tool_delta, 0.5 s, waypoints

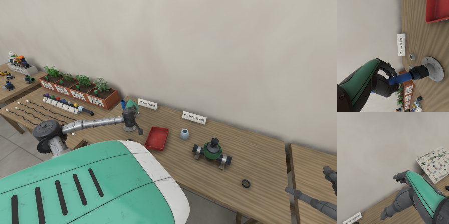R 367 433 175, -19 37 91, 91 -28 31, 96, tips 15 -12 123, 21 106 124, 4 106 125, -13 107 122, -28 104 102. L -271 603 667, -71 52 47, -54 1 -84, 19, tips 15 -30 124, 24 -64 125, 7 -64 125, -10 -43 56, -22 -42 51. Base. Camera 748, -2 68 73, 100 4 0

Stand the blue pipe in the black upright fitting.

R500500500 L512500508500500500485t501487496i499506498m500507497r500500500l500500500
